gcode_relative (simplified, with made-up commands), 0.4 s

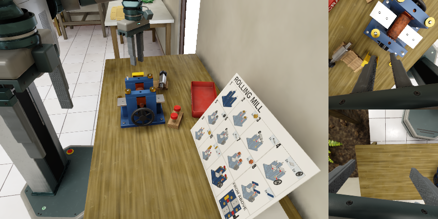R 368 -477 1139, 0 0 -100, 0 100 0, 128. L 466 36 1033, 0 0 -100, -58 -81 0, 32. Base. Camera 593 -789 1424, -1 79 -62, 100 2 0

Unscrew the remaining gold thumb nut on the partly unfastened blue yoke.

T1 G91 G1 X0.4 Y-0.2 Z-0.2
T2 G91 G1 X30.9 Y-13.1 Z-39.6 A0.0 B0.0 C-12.9 S32.4
